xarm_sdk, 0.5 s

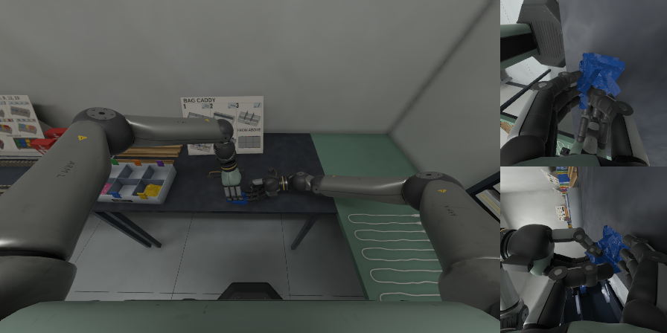R 534 20 834, 1 98 -21, 0 -21 -98, 20, tips 0 27 111, 23 66 146, 0 65 147, -23 65 147. L 510 56 806, -27 -15 -95, 96 -7 -26, 0, tips 0 10 145, 23 -10 147, 0 -8 146, -23 -10 147. Base. Head 0 49. Camera 134 -1 1432, 66 0 -75, 0 -100 0
right.set_servo_cartesian([533.9, 20.3, 833.6, -102.0, 0.0, -0.6])
right.set_gripper_position(135)
right.move_thumb(0.0, 27.0, 111.0)
right.move_index(23.0, 65.6, 146.5)
right.move_middle(0.0, 64.7, 146.8)
right.move_ring(-23.0, 64.6, 146.9)
left.set_servo_cartesian([510.3, 56.3, 806.1, -164.8, 9.3, 88.4])
left.set_gripper_position(0)
left.move_thumb(0.0, 9.9, 145.0)
left.move_index(23.0, -9.7, 146.6)
left.move_middle(0.0, -7.8, 146.4)
left.move_ring(-23.0, -9.6, 146.9)
base.move(0.0, 0.0, 0.0)
head.move(0.0, 48.8)

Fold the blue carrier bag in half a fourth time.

right.set_servo_cartesian([533.5, 19.9, 831.2, -102.1, 0.2, -0.7])
right.set_gripper_position(139)
right.move_thumb(0.0, 26.7, 111.1)
right.move_index(23.0, 69.0, 145.5)
right.move_middle(0.0, 65.1, 146.3)
right.move_ring(-23.0, 65.6, 146.6)
left.set_servo_cartesian([488.9, 58.7, 808.1, -182.6, 8.9, 86.7])
left.move_thumb(0.0, 8.8, 144.5)
left.move_index(23.0, -9.4, 146.5)
left.move_middle(0.0, -3.2, 144.7)
left.move_ring(-23.0, -10.2, 146.9)
